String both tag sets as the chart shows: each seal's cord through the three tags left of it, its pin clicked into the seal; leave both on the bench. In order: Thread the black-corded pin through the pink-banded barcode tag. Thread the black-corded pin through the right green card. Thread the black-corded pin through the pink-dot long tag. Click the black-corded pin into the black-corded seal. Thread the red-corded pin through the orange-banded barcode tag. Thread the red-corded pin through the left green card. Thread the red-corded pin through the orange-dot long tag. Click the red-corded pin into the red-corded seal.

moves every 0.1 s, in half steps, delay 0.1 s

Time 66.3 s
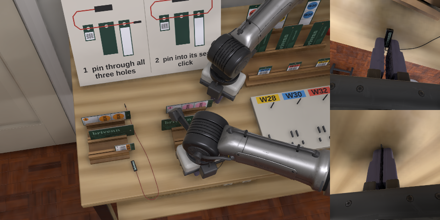C563 R535723378500600500583500445001e590648431 L523715329502600503592497539008e595647297

R487466522500526500500 L588472526512482491500e578502495
R476458534500544500500 L582472536515478488500
R473462536496560499500 L573470548517474487500
R474464528485566500500 L558470561519470485500
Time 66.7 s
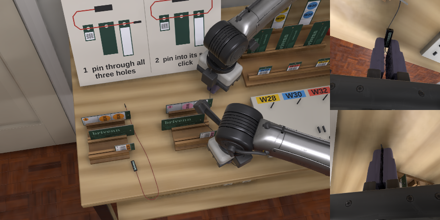C563 R532717383500600499569499427001e592648432 L538710334508599513586487549008e607648297

R479466514473564501500 L544470571521468484500
R485472498462558504500 L531474568521472486500
R491474484454552506500 L525478560518476489500e524498541
R496476476450550507500 L510492551516478489500e508498537
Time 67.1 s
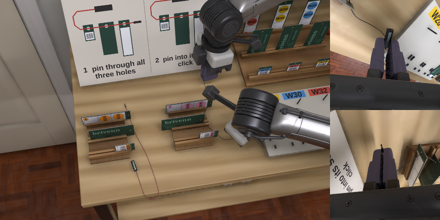C563 R527710384493596474527477406001e602648431 L547704349513594530570469564008e617647308

R496476478449550510500 L494504547514478490500e492500538
R496478478449550510500 L484510546514480490500e484500542
R499480475449550510500 L483510544512482491500e488498553
R506486467448550508500 L487508537511484493500e492496554
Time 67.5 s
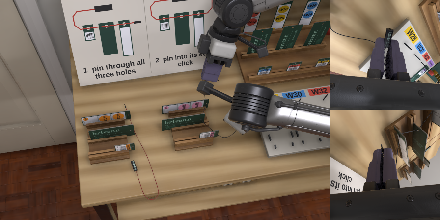C563 R527705379473581447497445417001e615647427 L545705359515590542558458570008e615647317

R513490463452546507500 L491508529509486494500e496496545
R517494462460540507500 L495506514e499498525
R514496469469530506500 L499502504502498499500
R509498481482518503500
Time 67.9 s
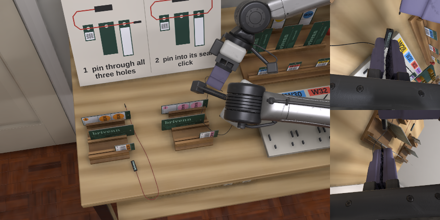C563 R529704373454563438480424438001e623645421 L544706363515588546552454572008e615647323

hold
R500500500500500500500
hold
hold
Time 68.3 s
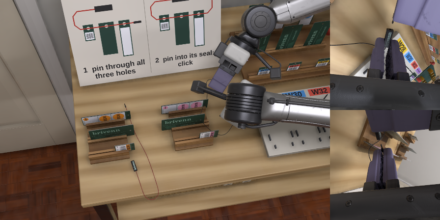C563 R530703372451560437477421443001e626644419 L544706363515587546552454571008e615647324

hold
hold
hold
hold
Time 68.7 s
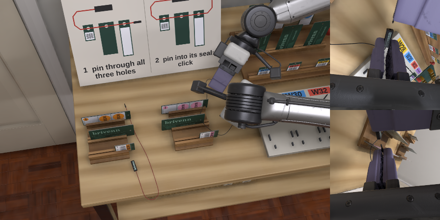C563 R530703372451560437477421443001e626644420 L544706363515587546552454571008e615647324

hold
hold
hold
hold
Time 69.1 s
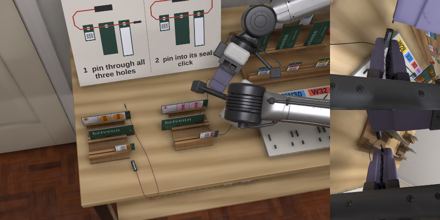C563 R530703372451560437477421443001e626644420 L544706363515587546552454571008e615647324

hold
hold
hold
hold
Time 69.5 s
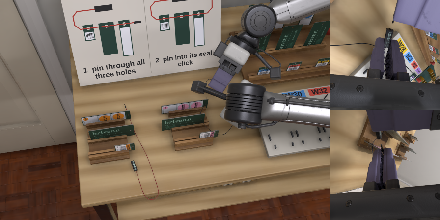C563 R530703372451560437478421443001e626644420 L544706363515587546552454571008e615647324

hold
hold
hold
hold
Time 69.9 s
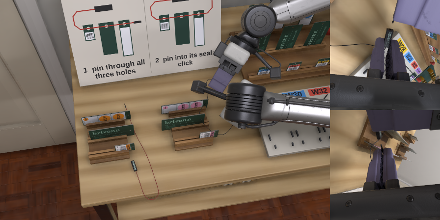C563 R530703372451560437477421443001e626644420 L544706363515587546552454571008e615647324

hold
hold
hold
hold
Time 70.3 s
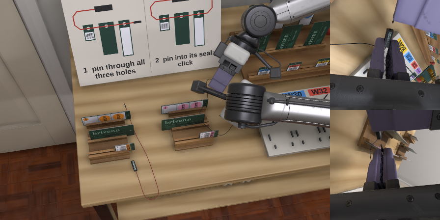C563 R530703372451560437477421443001e626644420 L544706363515587546552454571008e615647324

hold
hold
hold
hold
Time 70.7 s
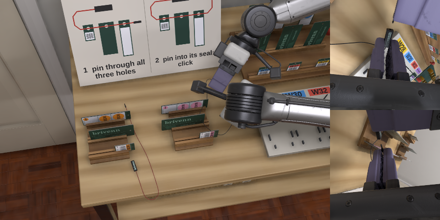C563 R530703372451560437477421443001e626644420 L544706363515587546552454571008e615647324

hold
hold
hold
R505502495
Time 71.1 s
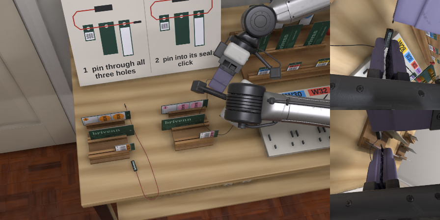C563 R530703372451560437477421443001e626644420 L544706363515587546552454571008e615647324

R510502491
R512502491
R509502494 L498500501
R507502494 L495500504
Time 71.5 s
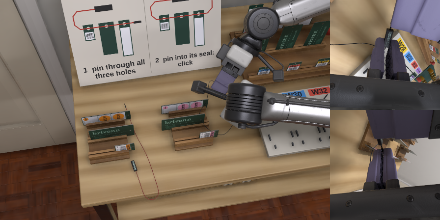C563 R532704370451560437478421443001e627644419 L544706363515587546552454571008e615647323

R509502494 L493498504
R512500492 L489498507
R512502492 L488498508
R511502493498498499500
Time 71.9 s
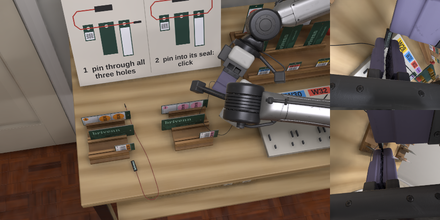C563 R532704370450560438478421443001e628643418 L544706363515587546552453571008e614647324

L493498504
R507500496 L497498503
R503500497 L499500502
R500500500 L500500500
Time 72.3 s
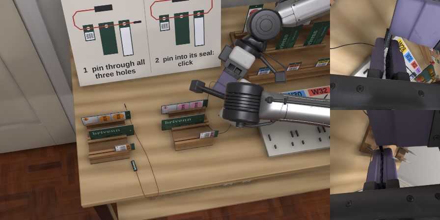C563 R532704370450559437478421443001e628643419 L544706363515588546552453571008e614647324

R498500501
L502500499
hold
hold
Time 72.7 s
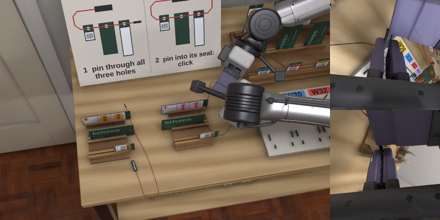C563 R532704369451559436478421443001e627644419 L544706363514587546552454572008e614647324

hold
hold
hold
hold
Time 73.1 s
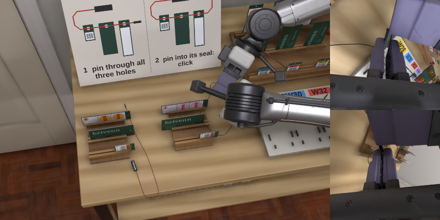C563 R532704369451559436478421443001e627644419 L544706363514587546552454572008e615647324

hold
R498500501500500500514
hold
hold
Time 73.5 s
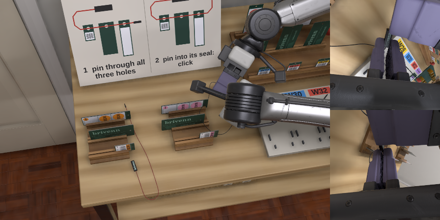C563 R532704369451559436478421443001e627644419 L544706363514587546552454572008e615647324

hold
hold
hold
R501498502
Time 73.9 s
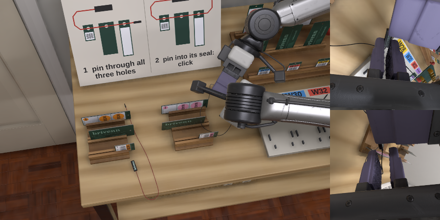C563 R532704370451559436478421443015e627644419 L544706363515587546552454571008e615647324

R506490509
R514482521
R515472539501500498500
R508464554504500493500
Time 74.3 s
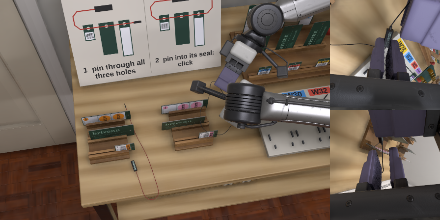C563 R534701373451560436478421443015e629643420 L544706363515587546552454571008e615647324

R497472551507502481500 L502504493493510504500
R490490540512502468500 L506508484484522511500
R486500531514502461500e466510474 L504512478479528514500
R483504529516504460500e456512477 L503514481479530516500
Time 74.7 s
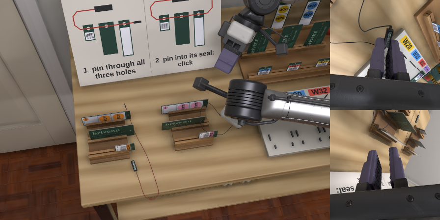C563 R534697382461571441465429439015e630643422 L545707361515591538561461569008e615647322

R485506529516504460500 L502516485481530514500
R487506528516502460500 L502516485479530514500
R487504528516502460500 L499516488479530516500
R488504526515502463500 L499516488479530516500
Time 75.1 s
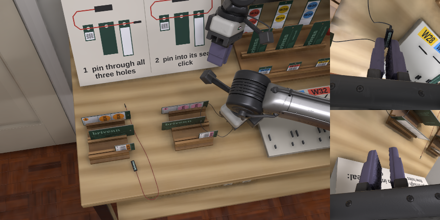C563 R531698388482585450446449433015e621645419 L545710358511597521578478558008e614647317

R492502517510502475500 L501520487479530514500
L499528490479530514500
R501502502501500498500 L500538494483526513500e483502484
L498546501486522510500
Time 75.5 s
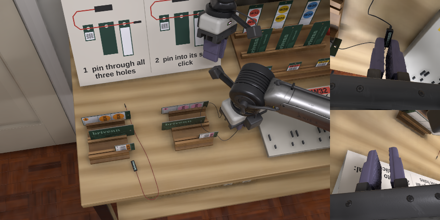C563 R529698391494589456439462431015e613647419 L545715355504600505591494542008e612648314

L496542501491514506500
L499532502
L502516499
hold
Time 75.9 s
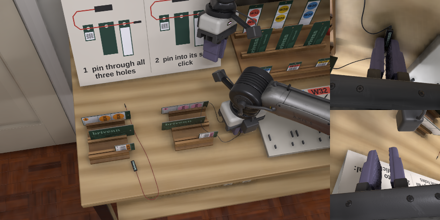C563 R529698391494590456439462431015e613647419 L545723356500600500594500534008e608648313

hold
L500502500
hold
hold
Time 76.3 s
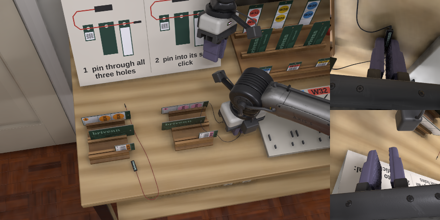C563 R529698391494589456439462431015e613647419 L545723356500600500594500534008e608648313

hold
hold
hold
R500500500500500500516 L500502500500500500514
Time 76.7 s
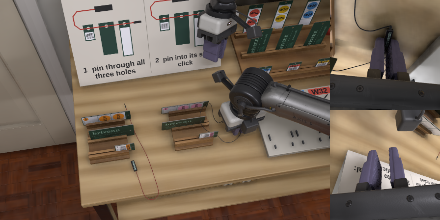C563 R529698391494589456439462431015e613647419 L545723356500600500594500534008e608648313

L500502500500500500509
hold
hold
hold
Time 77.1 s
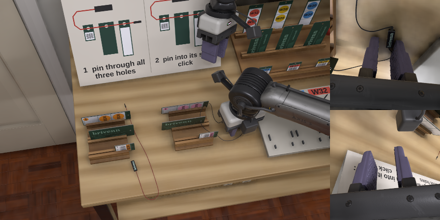C563 R529698391494589456439462431031e613647419 L544723356500600500594500534021e608648313

hold
hold
L500494500
L500482500
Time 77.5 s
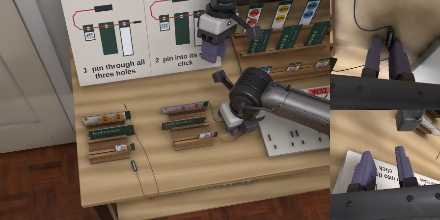C563 R529698391494589456439462431031e613647419 L545723356500600500594500534017e608648313

L500462500
L500440500e516500489
R498498501499504498500 L498442501504504505500e514500484
R496496499500508492500 L494466502508508512500
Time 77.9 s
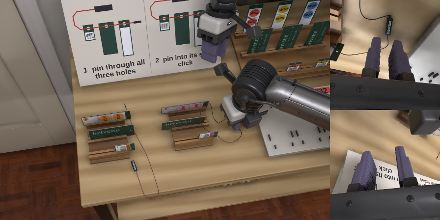C563 R529698391494589456439462431031e613647419 L544714356500600500594500534017e611648312

R490494501499514488500 L488486501514514519500
R486492502498520484500 L484490502519518524500
R484492500497524482500 L482488503522520527500
R485494500499524482500 L484488502523520531500
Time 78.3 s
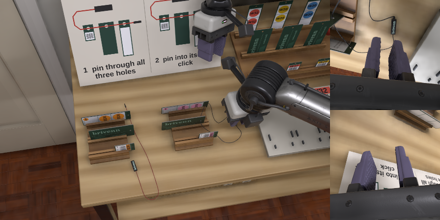C563 R527697392497589455428467439031e610647417 L542710356486598512596511525017e614648307

R486498502499524482500 L483486505523520531500
R486500502499524480500 L482486503523520531500
R484502502499524480500 L482486503522522529500e499492442
R484502500499524482500 L484486502522522529500e492490440
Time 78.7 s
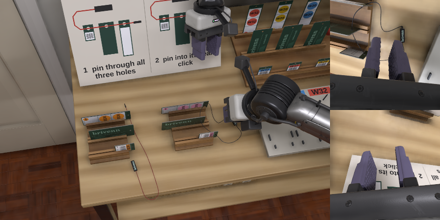C563 R523697392503589454413479455031e603647411 L538707357467588533594531513017e617646294

R484504500497524482500e476502504 L484484502523520531500e489490443
R484506502497524482500e476502513 L485484504525520531500e485488444
R485510504499524482500 L485484504524522529500e474488443
R484512502499524482500 L484484502522522529500e463486442
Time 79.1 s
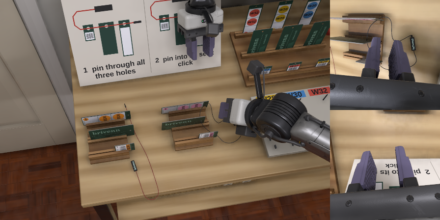C563 R521698392506588452406489469031e600647412 L535704358456575550588547506017e615644286

R487510499498520484500 L487486499519518526500e461486447
R490508503499516488500e484500502 L490488503516514521500e464486458
R494506502500510492500e490502509 L494492502510508514500e474490474
Le486496487
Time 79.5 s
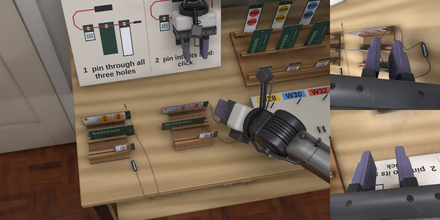C563 R518700392508586451402499482031e595647410 L532701358452560564579561503017e608642275

hold
hold
hold
B504500502
B516502507
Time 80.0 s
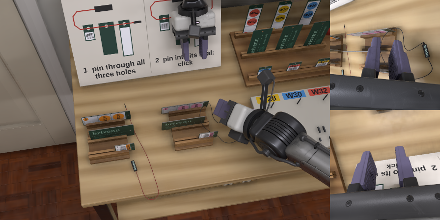C563 R518700393509586451401500483031e595647411 L532701358451559565579562503017e606641273

B531504514
B546506520
B555506525
B560505527
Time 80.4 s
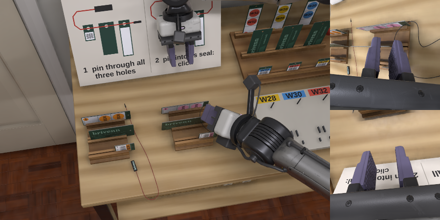C563 R507700388510586451402500480031e582647409 L522701353449559563578562506017e599641272

B559504527
B553503524
B541502519
B527501512
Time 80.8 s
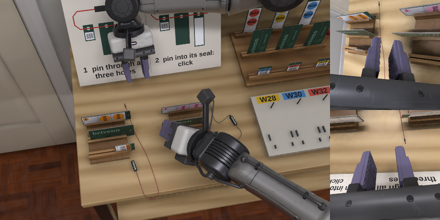C563 R480700376514586452404500472031e555647403 L499701343444559559578562512017e582641268

B512500505
hold
hold
hold
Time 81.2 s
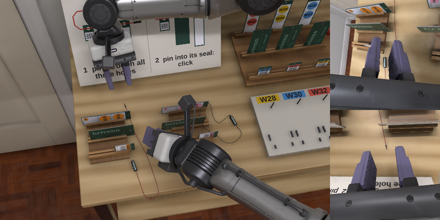C563 R473700373515587452405500470031e547647401 L492701341443559558578562514017e577641266

hold
hold
hold
hold
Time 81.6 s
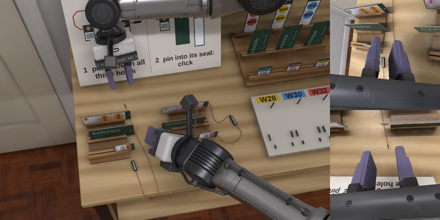C563 R474700373515586452405500470031e548647401 L493701341443559557578562514017e577641267

R499522502514498505480
R498544507527496509500
R498556507537496513500
R496554507537496513500
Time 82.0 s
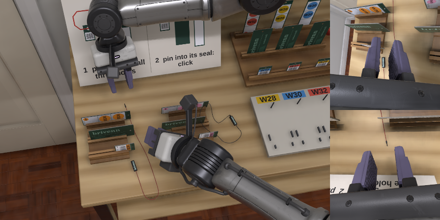C563 R474706374512592463405500468025e547647402 L493701341443559557578562514017e577641267

R498554507537496513500
R498554507537496513500
R497552505535496513500
R497544503530496511500
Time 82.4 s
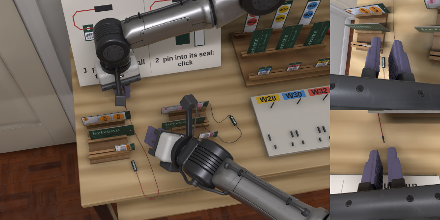C563 R473717375504599489406500466011e547647401 L493701341443559557578562514017e577641267

R499532502519498507500
R500520500
R501512502
R500508500
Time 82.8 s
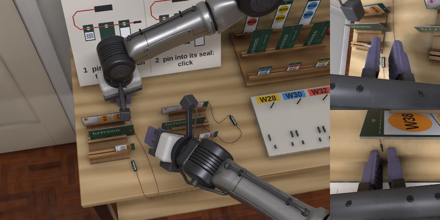C563 R473724376500600500407500464011e545647400 L493701341443559557578562514017e577641267

hold
hold
R500504500500500500488
R500502500
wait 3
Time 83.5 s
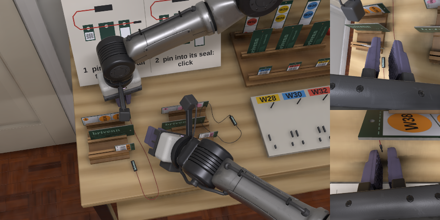C563 R473723375500600500407500464004e544647400 L493701341443559557578562514017e577641267

hold
hold
R507482502499502498500 L496502501498502501493
R516462504497504497500 L492504500496506501500
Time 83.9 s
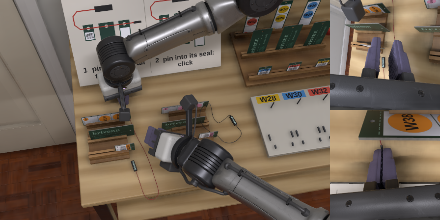C563 R473724375500600500407500464001e544647400 L493701341443559557578562514017e577641267

R536448505492508492500 L490504501495508504500
R556448499491512488500e556500501 L490504501493508504500
R557452472488516485500e542498503 L492504502494506502500
R543458445488516485500e518500504 L492506502494506502500
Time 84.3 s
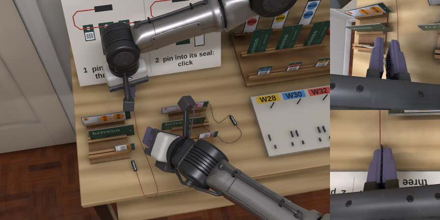C563 R479714376505600495405503469001e553647400 L491702341445560558577564508009e573641265

R524464427488514487500e495500505 L489506499495506504500
R517474427491510488500e486502502 L490504501495506504500
R512480437494508491500e485500492 L492502502496506501500
R510484445494508491500e487500491 L492504502496506501500
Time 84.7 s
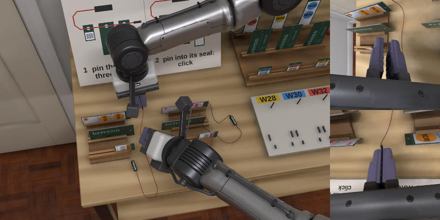C563 R486707363513598487403510478001e554647401 L489703341446561558576565502009e570641265

R509486456494506493500e487498497 L494504500496506501500
R506490467495504495500e491498496 L494502502496504501500
R504494482e496498495
Re499500496
